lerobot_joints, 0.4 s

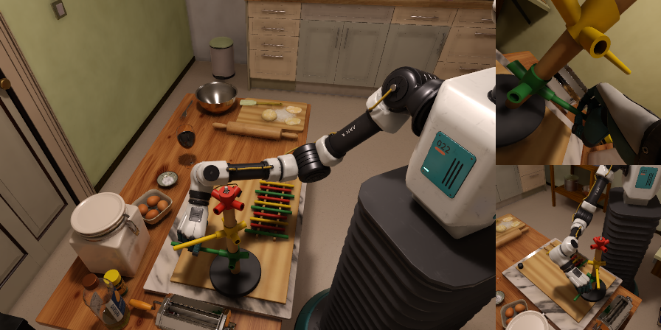R joints 24 22 78 66 -75 -73, 551 -260 890, 26 16 -95, 40 88 25, 0, tips 16 36 105, 19 57 108, 7 45 64, -10 43 56, -22 41 51. Torso joints 432. Base. Camera 573 282 1712, -24 -69 -69, -93 36 -3
{"j1.pos": 24.1, "j2.pos": 22.3, "j3.pos": 78.1, "j4.pos": 66.1, "j5.pos": -75.3, "j6.pos": -73.2, "grip.pos": 0, "thumb_x.pos": 16.3, "thumb_y.pos": 36.3, "thumb_z.pos": 105.4, "index_x.pos": 18.9, "index_y.pos": 56.6, "index_z.pos": 107.9, "middle_x.pos": 6.6, "middle_y.pos": 45.0, "middle_z.pos": 63.6, "ring_x.pos": -10.0, "ring_y.pos": 42.8, "ring_z.pos": 56.3, "little_x.pos": -22.1, "little_y.pos": 41.5, "little_z.pos": 51.2, "t1.pos": 432.1, "forward.pos": 0.0, "left.pos": 0.0, "turn_left.pos": 0.0}

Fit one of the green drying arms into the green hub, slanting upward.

{"j1.pos": 22.3, "j2.pos": 27.0, "j3.pos": 70.8, "j4.pos": 89.5, "j5.pos": -70.8, "j6.pos": -87.4, "grip.pos": 0, "thumb_x.pos": 19.2, "thumb_y.pos": 51.9, "thumb_z.pos": 96.5, "index_x.pos": 21.7, "index_y.pos": 41.2, "index_z.pos": 97.7, "middle_x.pos": 6.7, "middle_y.pos": 45.3, "middle_z.pos": 63.1, "ring_x.pos": -10.0, "ring_y.pos": 43.4, "ring_z.pos": 55.7, "little_x.pos": -21.8, "little_y.pos": 41.5, "little_z.pos": 50.4, "t1.pos": 432.0, "forward.pos": -0.1, "left.pos": -0.2, "turn_left.pos": 0.0}
